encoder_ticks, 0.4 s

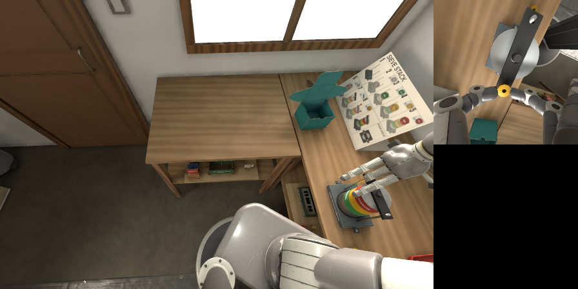R joints 74 43 65 113 -62 70 -150, 489 -184 208, -8 6 -100, -78 61 10, 21, tips 0 -27 158, 30 125 157, 0 17 160, -30 125 157. Torso joints 843. Base. Camera -4 190 874, 41 24 -88, 51 -86 0
2891,2541,2784,3331,1337,2849,346,21,0,-27,158,30,125,157,0,17,160,-30,125,157,843,0,0,2048

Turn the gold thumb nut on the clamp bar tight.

2895,2521,2764,3341,1388,2801,599,5,0,-22,156,30,120,161,0,12,158,-30,119,161,844,0,0,2048
